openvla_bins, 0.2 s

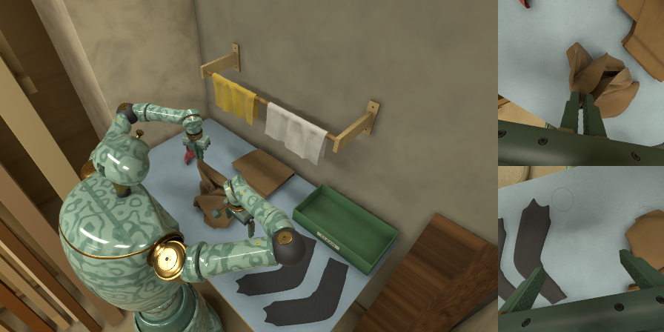R -34 222 1122, 3 71 71, -70 -49 52, 110. L -224 -42 1349, 4 71 71, 94 22 -27, 8. Base. Camera 1158, -2 -71 -70

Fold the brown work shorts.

128 128 128 128 128 128 255 122 125 122 128 128 128 12 128 128 128
